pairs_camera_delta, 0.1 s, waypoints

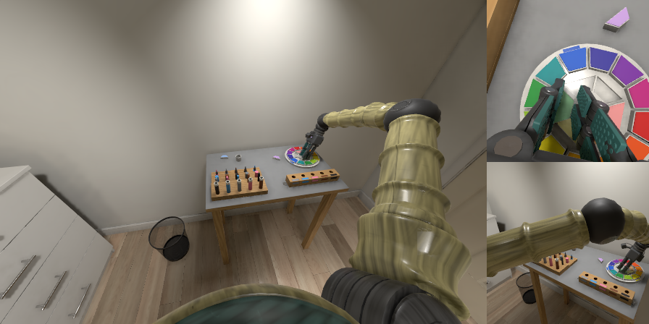R 395 -46 1036, -34 83 43, -14 -50 86, 22. Camera 667, -1 -78 -63

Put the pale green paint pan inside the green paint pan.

position x=-3 y=+0 z=-2 rotation rx=+0.1 ry=+0.1 rz=-0.2 grip=-10
